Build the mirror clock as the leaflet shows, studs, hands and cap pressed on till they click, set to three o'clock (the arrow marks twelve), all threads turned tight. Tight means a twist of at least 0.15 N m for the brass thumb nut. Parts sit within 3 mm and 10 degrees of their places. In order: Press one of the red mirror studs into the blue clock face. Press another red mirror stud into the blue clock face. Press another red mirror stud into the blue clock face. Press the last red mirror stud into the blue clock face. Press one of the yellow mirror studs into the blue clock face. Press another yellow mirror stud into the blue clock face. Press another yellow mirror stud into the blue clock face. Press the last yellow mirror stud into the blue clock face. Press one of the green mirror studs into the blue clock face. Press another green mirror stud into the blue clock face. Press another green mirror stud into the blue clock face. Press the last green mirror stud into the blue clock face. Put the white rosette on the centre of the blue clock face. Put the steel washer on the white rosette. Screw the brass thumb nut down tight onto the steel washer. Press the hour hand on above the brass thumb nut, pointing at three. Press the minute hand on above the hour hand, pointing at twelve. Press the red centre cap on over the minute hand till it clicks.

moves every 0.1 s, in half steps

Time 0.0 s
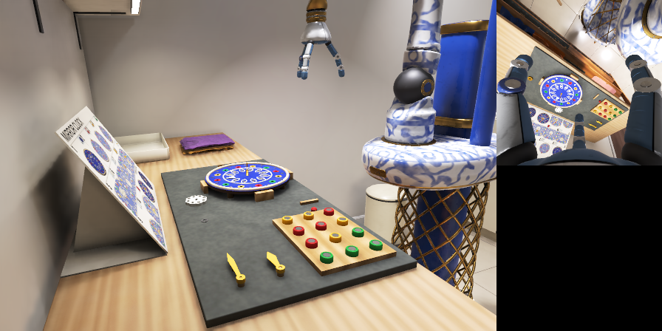C517 R552510518501600500546500411142t500418647i571541647m429541647e632438515

hold
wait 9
R500504500t500506500i495497500m505497500
R500508500t500512500i490494500m510494500
R500508500t500511500i490494500m510494500
Rt500509499i491495499m509495499
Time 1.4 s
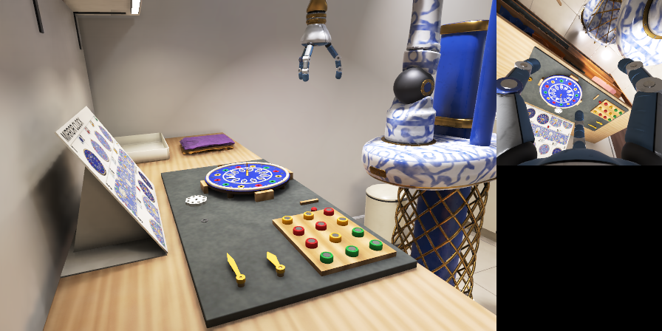C517 R552512518501600500546500411124t500430647i561535647m439535647e631438515

Rt500506500i491495500m509495500
Rt500505500i490495500m510495500
Rt500506500i490494500m510494500
Rt500507500i490494500m510494500 B501501499
Rt500508500i490494500m510494500 B507507497
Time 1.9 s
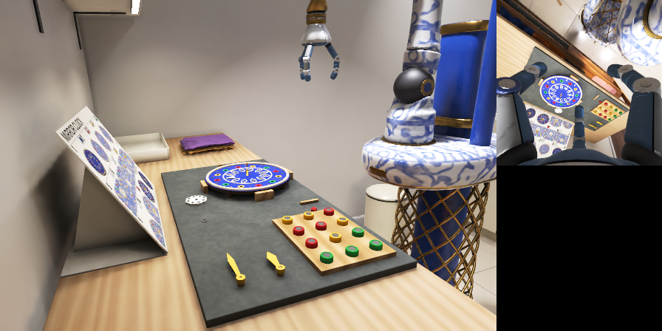C517 R552512518501600500546500411096t500440647i546527647m454527647e631438515

Rt500508500i490494500m510494500 B516516492
Rt500508500i490494500m510494500 B526527486
Rt500508500i490494500m510494500 B534535482
Rt500509500i489494500m511494500 B540540480
Rt500510500i489494500m511494500 B544542478
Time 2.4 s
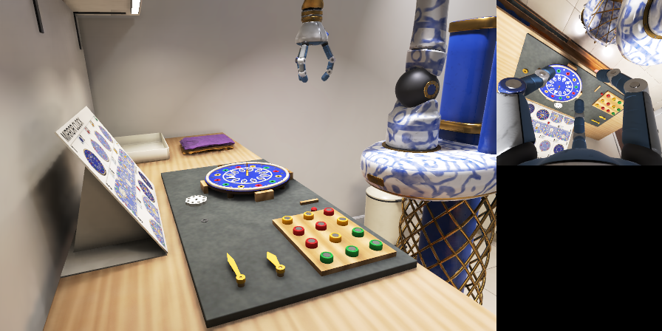C517 R545511501501600500541500409065t500453647i532518647m468518647e625438496

Rt500512500i489494500m511494500 B544543477
Rt500512500i495497500m505497500 B541541479
Rt500512500i495497500m505497500 B535535482
Rt500513500i496498500m504498500 B528528486
Rt500506498i490494496m510494496 B519519490
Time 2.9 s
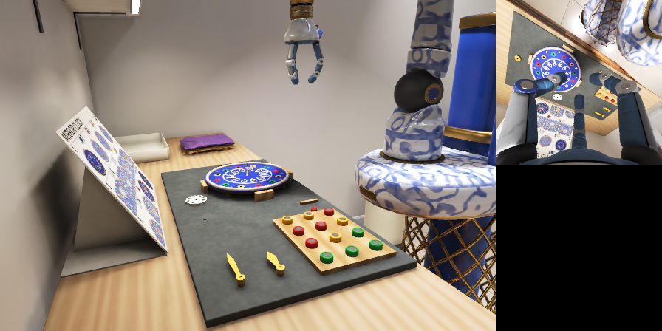C517 R535512482501600500534500406037t500471647i522513647m478513647e615438470

Rt500501500i498499500m502499500
Rt500503500
Rt500516495i484491492m516491492
Rt500501500i502501500m498501500
Rt500499501i504502501m496502501
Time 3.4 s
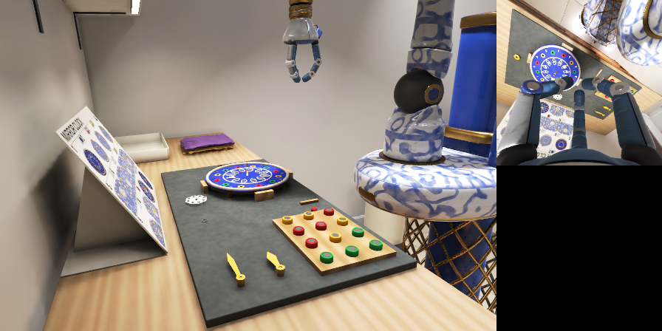C517 R535512481501600500534500406019t500479645i514508643m486508643e614438468

hold
hold
hold
R501508487
R504518473500502500500
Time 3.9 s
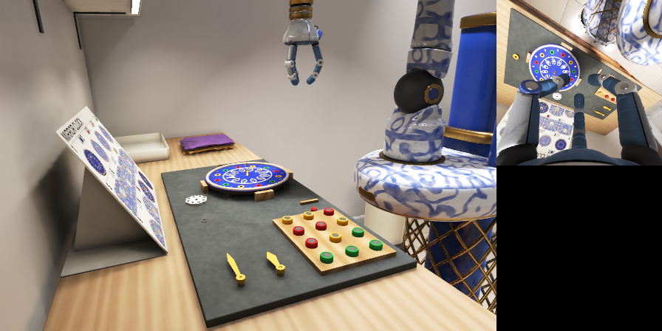C517 R535513480501600500534500406033t500475647i521512646m479512646e614438468

R507530452
R510540436
R513548422500502500500
R513554415
R513556412498502501500
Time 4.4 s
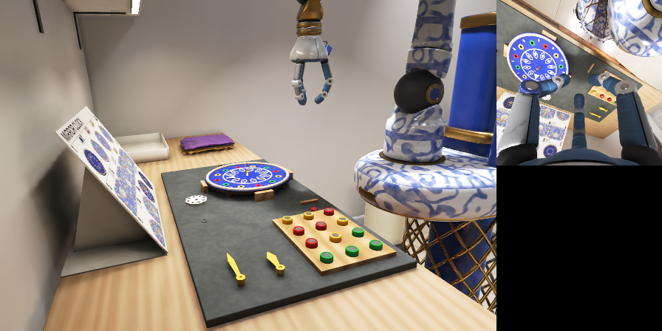C517 R538525461501600501532501405033t500475647i521512646m479512646e614438468

R513558412
R513560415
R512564417497502499500
R512566417
R512568417
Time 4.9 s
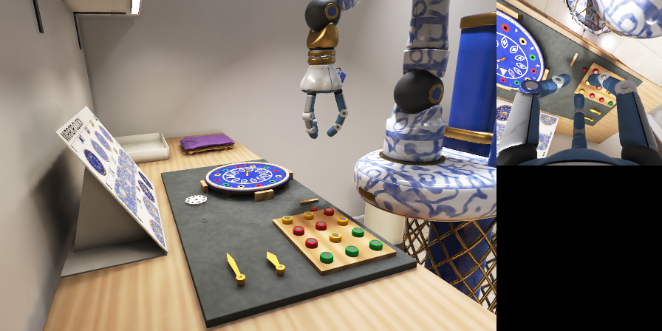C517 R541542439501600501531501405033t500475647i521512646m479512646e607437464

R511572423498502501500
R510576428
R508582437
R507588445497502499500
R504586463
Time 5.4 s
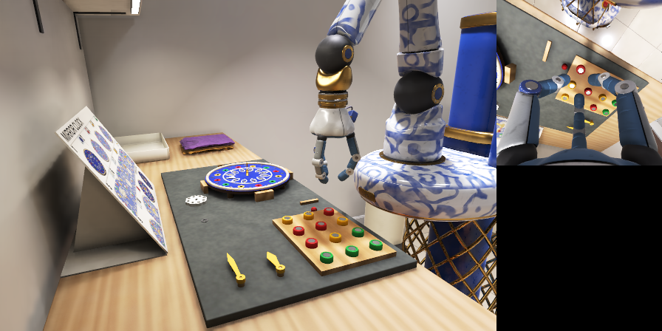C517 R543563422501600501529500404033t500475647i521512646m479512646e590439453

R502578482498502501500
R501560494
R500540500498502501500
R500518500
hold
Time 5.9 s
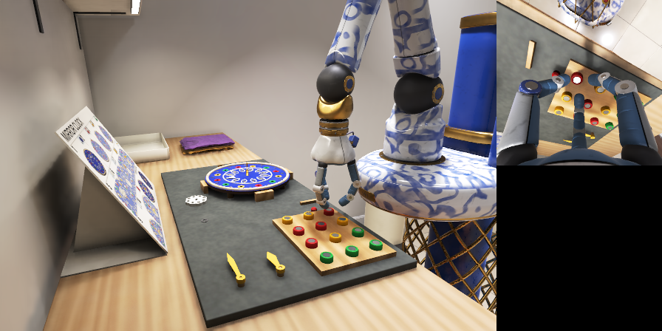C517 R544575421500600500528500404033t500475647i521512646m479512646e579443446

R500500500
hold
R498502501
R497508502
R494518502
R494522502
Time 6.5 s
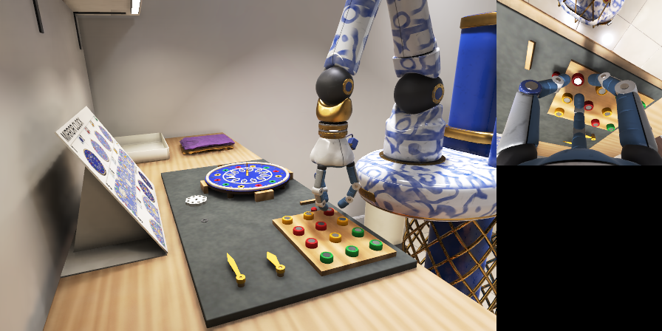C517 R543577421500600500528500404033t500475647i521512646m479512646e577444445

R498522501t500503500i498499500m502499500
R500516500t500505500i496498500m504498500
R500510500t500505500
Rt500505500i496498500m504498500
R500502500t500505500i496498500m504498500
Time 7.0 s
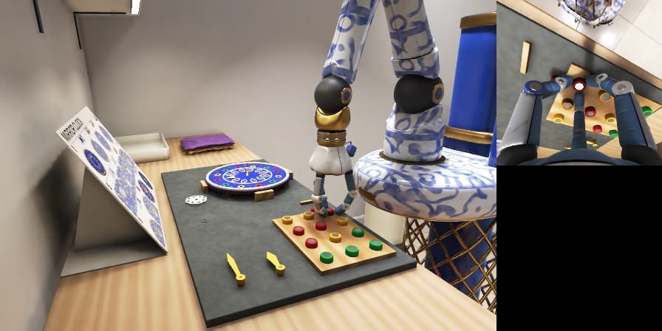C517 R542580421500600500528500404024t500481647i517510646m483510646e574446443

Rt500505500i496498500m504498500
Rt500505500i496498500m504497500
Rt500501500i499499500m501499500
R500500500t500507496i491494495m509494495
R500490500t500514492i482489489m518489489
R498474501t500519489i476486484m524486484
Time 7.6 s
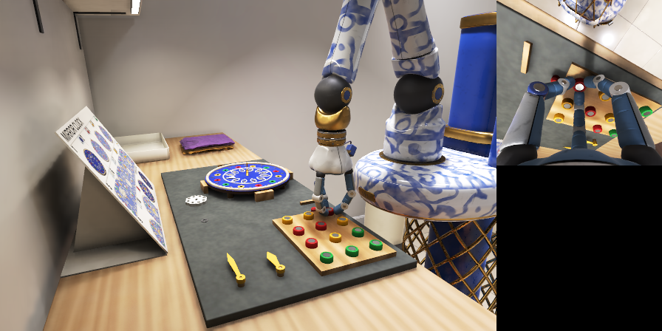C517 R542579421500600500528500404016t500485646i514508646m486508646e575446443

R496452512i477487485
R490438528
R480444559
R467462584t500517491
R463482599
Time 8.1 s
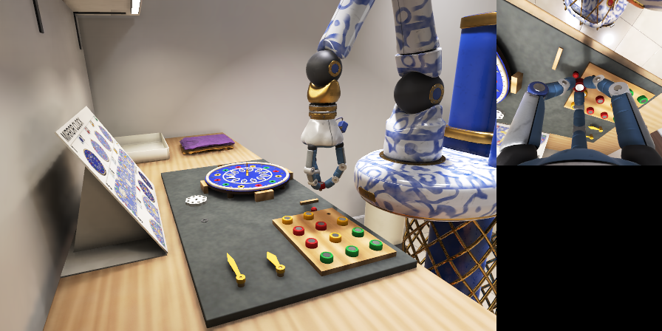C517 R538567432500600499528499404015t500485646i514508646m486508646e584441453

R463494602
R461498603503500501500
R461500603
R464502604
R462502605
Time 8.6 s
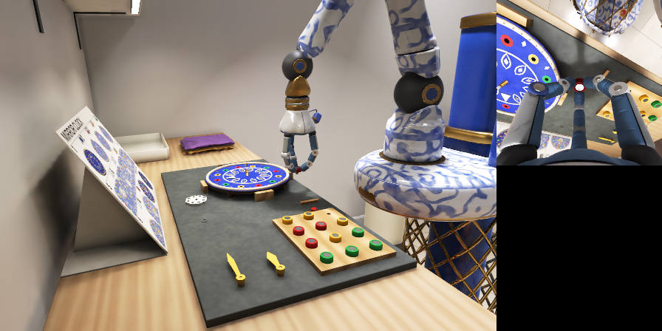C517 R529566459500600499528499404015t500485646i514508646m486508646e581441460

R461502603
R463502602
R467504594
R471506579
R479512555
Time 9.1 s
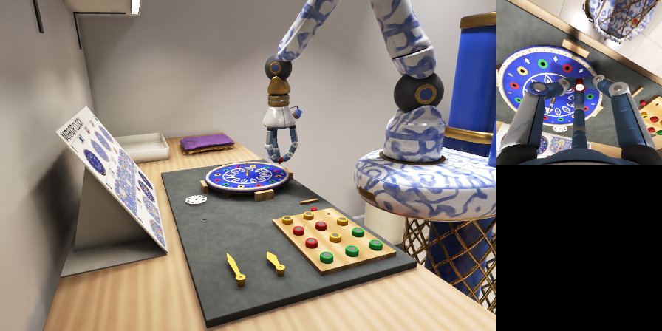C517 R519567484501600499528499404015t500485646i514508646m486508646e572445468

R490516531
R496512512
hold
R500500500
hold
R500502500t500521488i473485480m527485479
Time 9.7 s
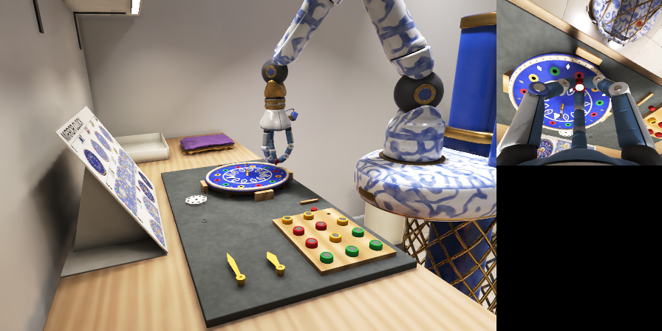C517 R518569488500600500528500404015t500485646i514508646m486508646e569446470

R500508500t500532477i462478463m539478462
R500514500t500536471i458476454m542476453
R500518500t500536471
R500520500
R500516500t500535473
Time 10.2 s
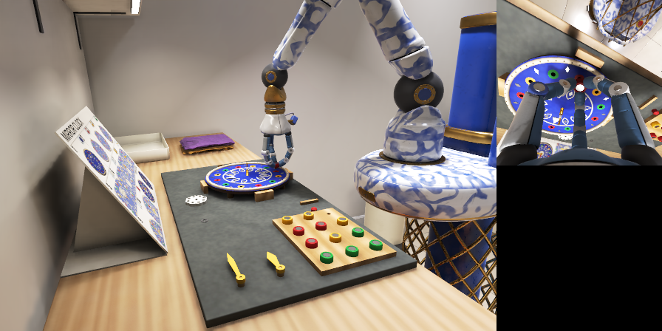C517 R518573488500600500528500404014t500487644i513508645m487509645e566448470

R500514500m542475453
R500514500
R500516500
R500518500
R500520500
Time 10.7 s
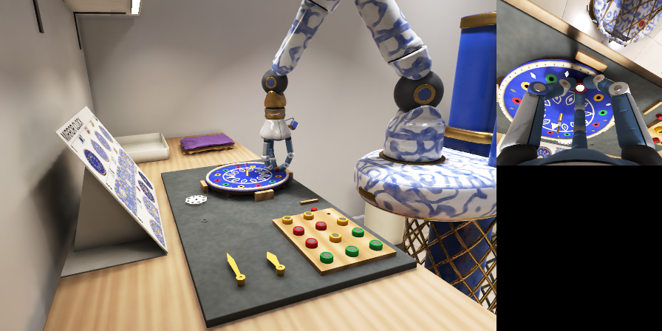C517 R518576488500600500528500404014t500487644i513508645m487509645e564449471

R500524500
R500528500t500535472m541475455
hold
hold
R501514497t500528481i465480470m534479470
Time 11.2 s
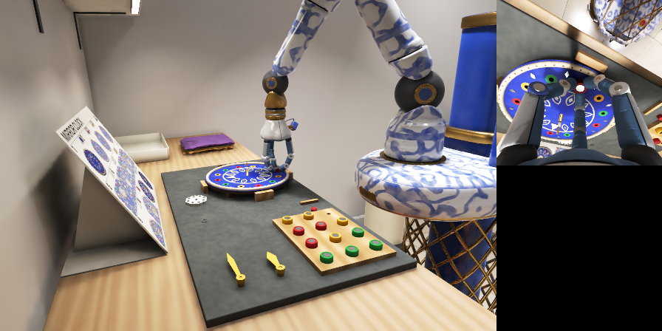C517 R518577488500600500528500404013t500487644i513508644m487509645e563449472

R501502497t500510495i486492493m514491493
R500500500t500499500i500500501m500500501
Ri500501500m500501500e497500492
R500502500t500499499i501501499m499501499
R502498499t500499499i501501499m499501499
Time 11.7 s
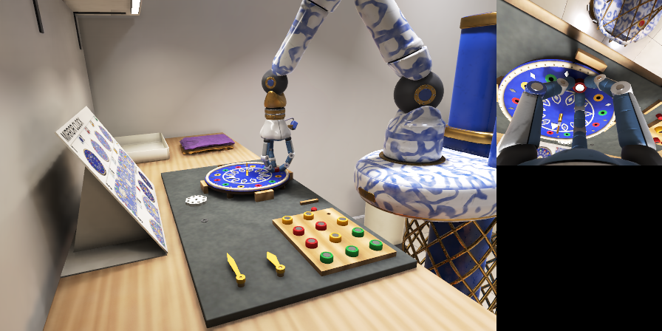C517 R518576488500600500528500404019t500483645i516509645m485510645e564449470

R501484497t500496500i503502500m497502500
R502468492t500493501i505503501m495503501
R507460467m495502501
R513460441t500496501i503502501
R517472414t500498501m498500501
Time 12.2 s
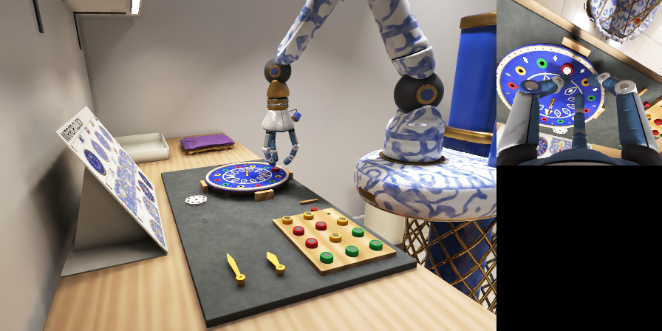C517 R520568479500600500528500404031t500476646i520512646m480512646e571445466

R520486400
R521496395
R522498393
R522500393
R522500393
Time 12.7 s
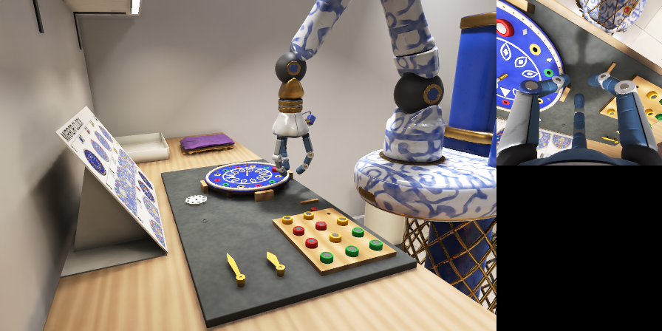C517 R525567452500600501528501404032t500475646i520512646m479512647e578442458

R522500393
R524500392
R523500391
R522500393
R522502393
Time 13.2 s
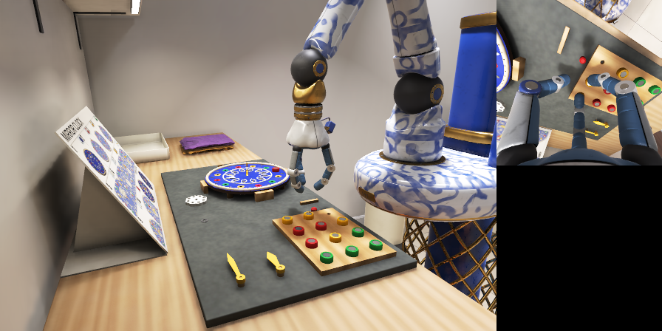C517 R531567423500600501528501404032t500475646i520512646m479512647e579443449

R522506396497500499500
R520518407
R515528425
R510532454
R504530481
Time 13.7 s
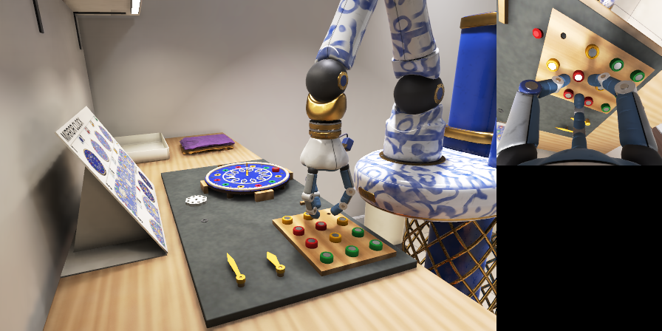C517 R535573404500600501528501404032t500475646i520512646m479512647e575447438

R501518497
hold
hold
hold
hold
R498510501
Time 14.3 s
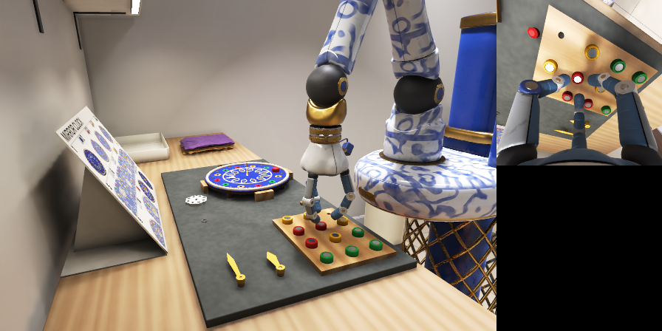C517 R535575404500600500528500404032t500475646i520512646m479512647e573448437

R497520502
R497524502
R498522501t500502500i499499500m503498500
R500516500t500504500i497498500m505497500
R500510500t500504500
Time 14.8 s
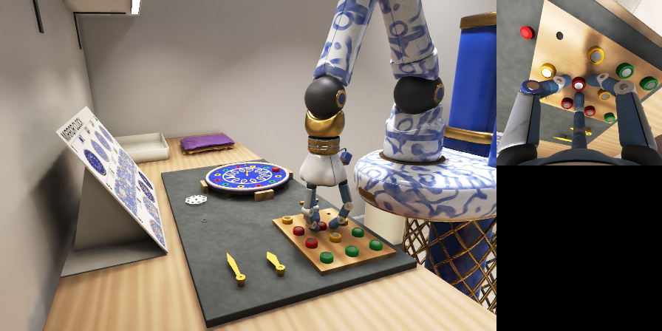C517 R535580404500600500528500404027t500478646i519511646m482511647e570451435

R500506500t500504501i497498501m505497500
Rt500504501i497498501m505497500
Rt500505500i496498500
R500502500t500506500i495497500m505497500
Rt500502499i497498499m501499499
R500500500t500508496i490494495m510494494
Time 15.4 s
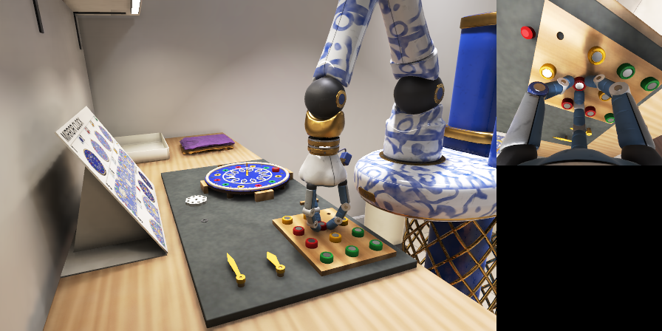C517 R535580405500600500528500404018t500482648i516509648m486508648e570451435

R500490500t500515492i482489489m519489488
R499472503t500520489i476486483m525486483
R494450513m523487484
R483436528
R467444556i477486485
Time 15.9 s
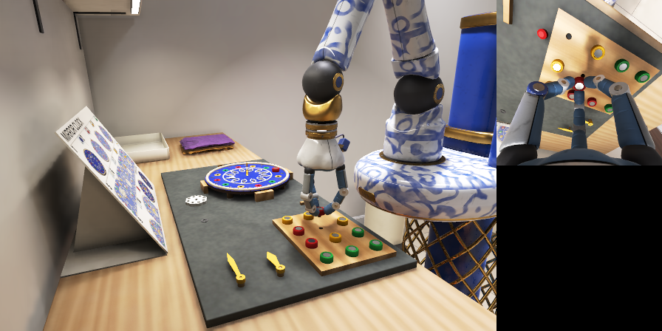C517 R533571407500600500528500404015t500484646i514508646m488507646e574447441

R455462581e511484538
R447482593e497494531
R444494596
R445500597
R446500599
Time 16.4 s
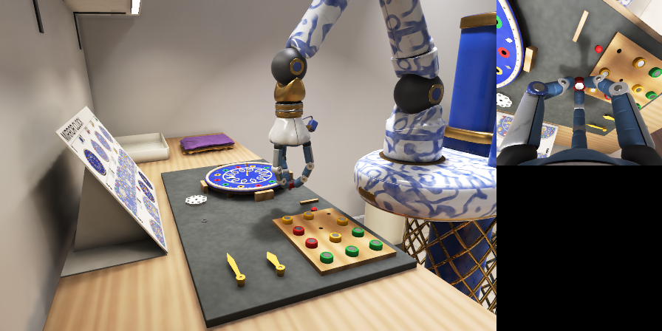C517 R520566431501600499528499404015t500484646i514508646m488507646e573445450

R445500597
R446502596
R449504589
R456506578
R469512554
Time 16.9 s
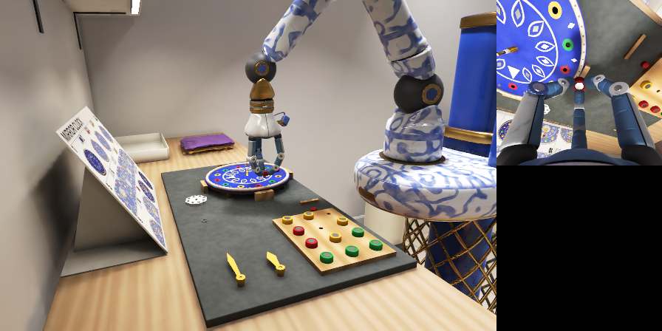C517 R506567455501600499528499404015t500484646i514508646m488507646e565448458

R484516530
R493510512
hold
R502500499501500502500
R502500499
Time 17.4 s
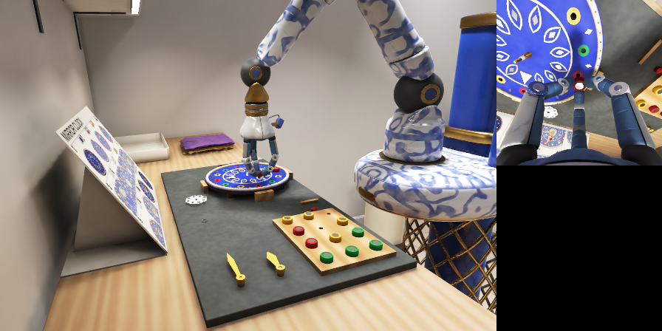C517 R504569459500600500528500404015t500484646i514508646m488507646e562449459

hold
Rt500523487i472483479m527485480
R497508499t500534475i461476461m538478462
R496516501t500538470i457474453m542476454
R494520502t500538470i457474452m541476453
R498520501
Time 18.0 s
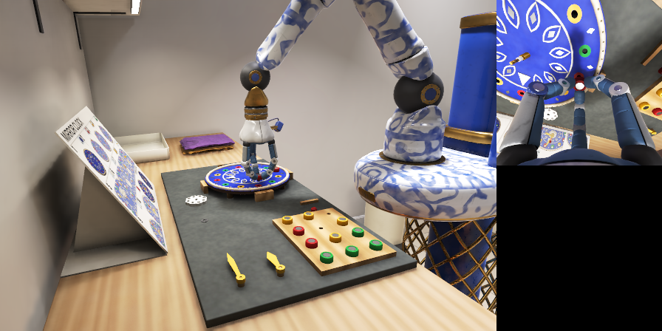C517 R503572459500600500528500404013t500485645i514509646m490507645e560451459

R500518500t500537471
R500514500
R500514500
R500516500
R500518500
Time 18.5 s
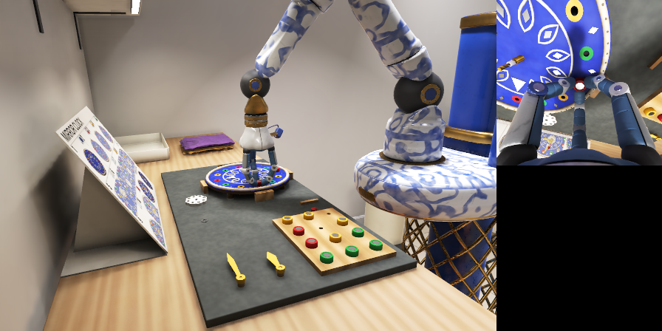C517 R503576459500600500528500404013t500485645i514509646m490507645e557453459

R500520500
R500524500
R500528500i457474454
hold
hold
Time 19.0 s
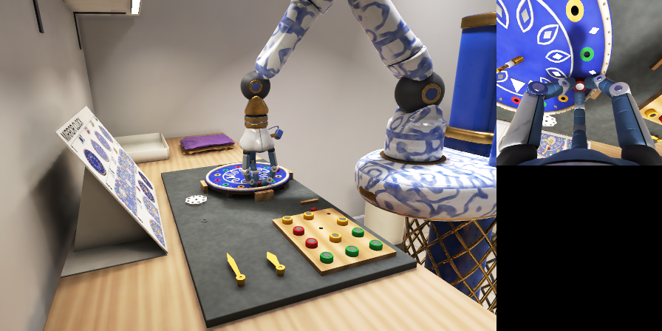C517 R503576459500600500528500404013t500485645i514509645m489507645e557453459

R500514500t500529480i464478469m535479468
R500504500t500511495i485491493m514492492
R500500500t500499500i500500501m500500501
Ri500501500m499501500
Rt500499499i501501499m499501499
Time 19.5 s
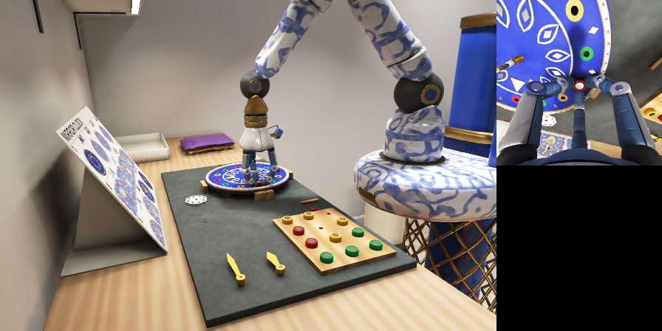C517 R503576459500600500528500404018t500482646i515509646m488508646e557453459

R502498499t500499499i501501499m499501499
R502484499t500496500i504503500m495503500
R504468492t500494501i505503501m492505501
R512460468t500494501i504502501m493504501
R518460440t500497501
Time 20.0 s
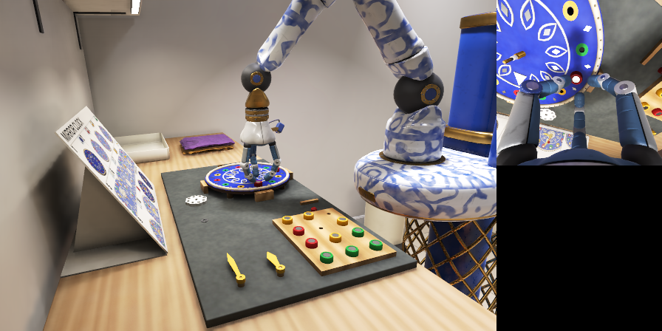C517 R504571456500600500528500404030t500476646i520512646m481512646e561450458

R526472417
R534486403i501500500m499500500
R536494396
R535498395
R534500396e512502456
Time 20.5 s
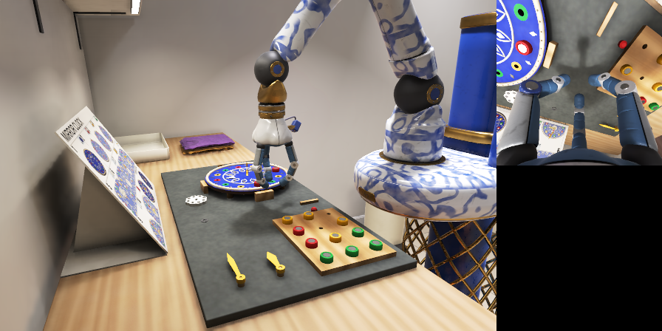C517 R513567431500600501528501404033t500475647i521513646m479512646e568447449

R535500397e512504456
R536500396e510506457
R536502396
R535502395
R533506398
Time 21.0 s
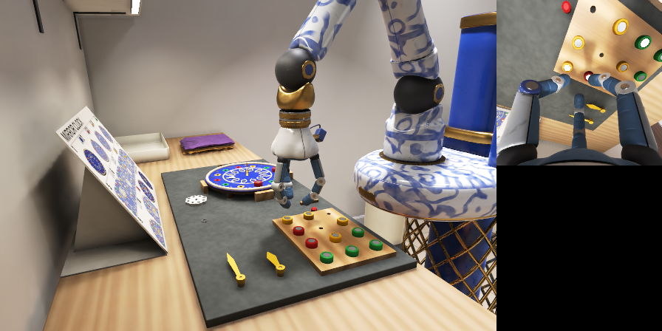C517 R522567404500600501528501404033t500476647i521513646m479512646e571449437

R530516412
R526528427
R516532456
R507530481
R502518496497500499500
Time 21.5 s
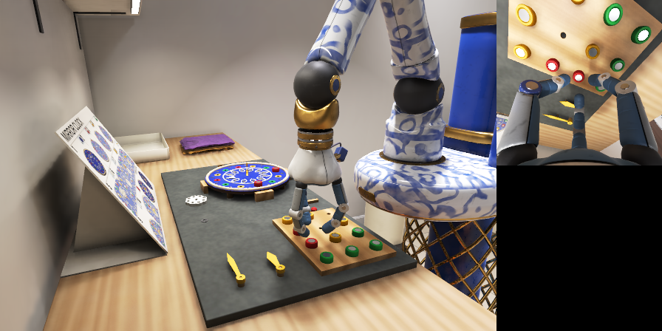C517 R527573388500600501528501404033t500476647i521513646m479512646e569454428

R500508500
hold
hold
R498508501
R497518502
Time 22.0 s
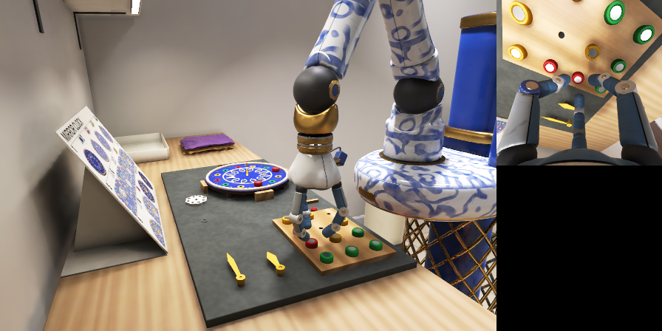C517 R527575388500600500528500404033t500476647i521513646m479512646e568455428

R497524502
R498522501t500503500i499499500m502499500
R500516500t500505500i497498500m504498500
R500512500t500505500
Rt500505500i497498500m504498500
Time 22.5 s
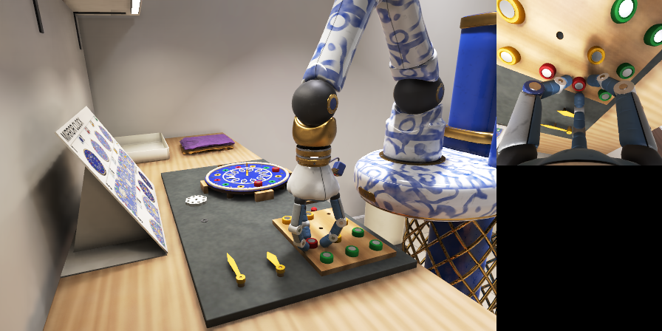C517 R527580388500600500528500404026t500480647i519511646m482511646e566457426

Rt500505500i497498500m504497500
Rt500505500i497498500m504497500
Rt500505500i496498500m504497500
Rt500499500i496498500m504498500
R499500498t500504498i496497498m505497498
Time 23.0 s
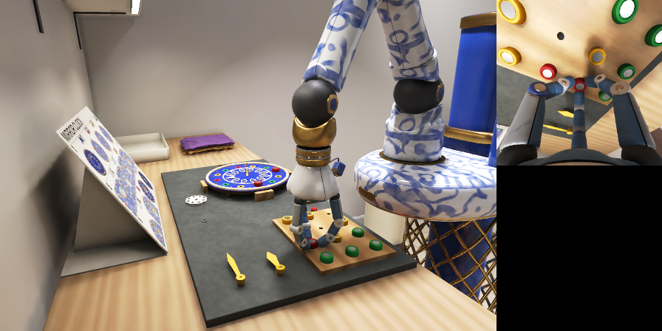C517 R527580388500600500528500404019t500484647i516509647m485508647e566457426

R499488498t500512494i487492493m514492492
R499472503t500519490i479488487m521488486
R493450514t500520489i477487485m523487484
R481436529
R466444557t500518490
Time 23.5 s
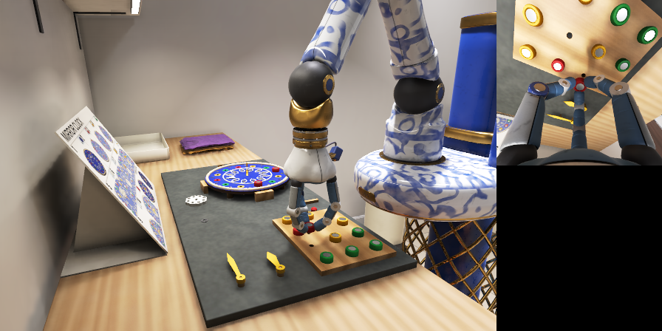C517 R525571391500600500528500404015t500486646i514509646m487507646e569453431

R450462579
R441482592
R439494596
R440500598e480502531
R440500598
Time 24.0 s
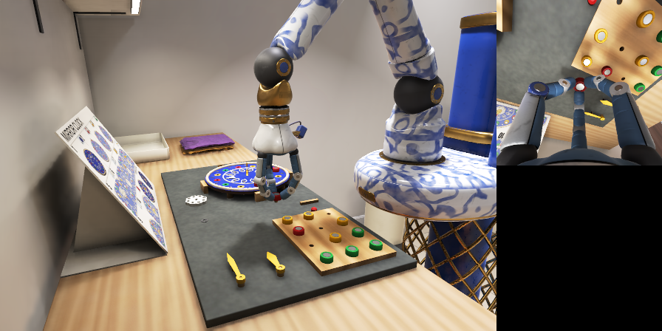C517 R510566414500600499528499404015t500485646i514509646m487507646e565450442

R441500595
R439500596
R439500596
R442500597
R442500597
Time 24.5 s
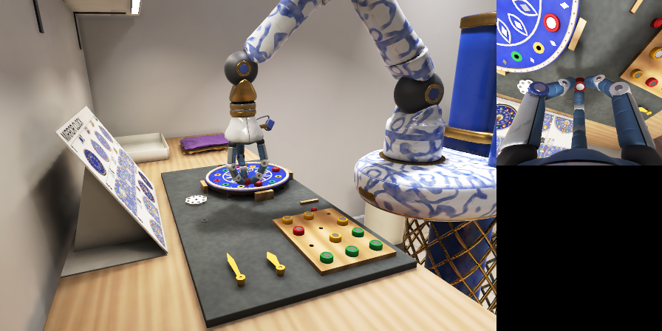C517 R494566440501600499528499404015t500485646i514509646m487507646e557453452

R441500595
R441500595
R441500595
R446502589
R453506577
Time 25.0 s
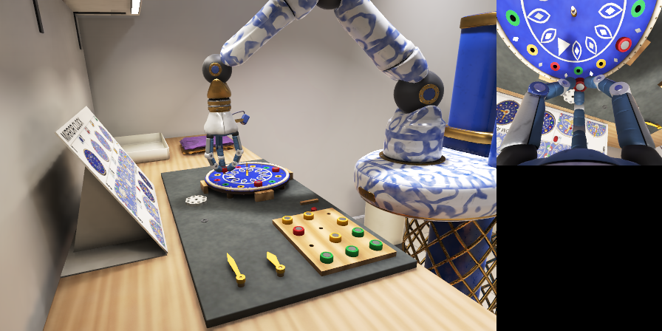C517 R479566464501600499528499404015t500485646i514509646m487507646e548460462

R468512553
R481516529
R493512512
Ri478486485
R500500500501500502500
